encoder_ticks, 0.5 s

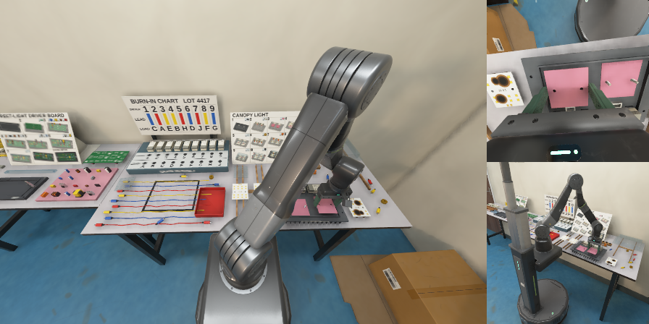R joints 49 41 100 0 39 -49, 293 -369 67, 0 0 -100, 1 100 0, 80. Torso joints 465. Base. Head 0 45. Camera -88 -2 709, 71 0 -71, 0 -100 0
2606,2514,3190,2046,2488,1496,80,465,0,0,2048,2047,2559

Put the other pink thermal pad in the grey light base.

2606,2527,3189,2046,2476,1496,74,465,0,0,2048,2047,2559
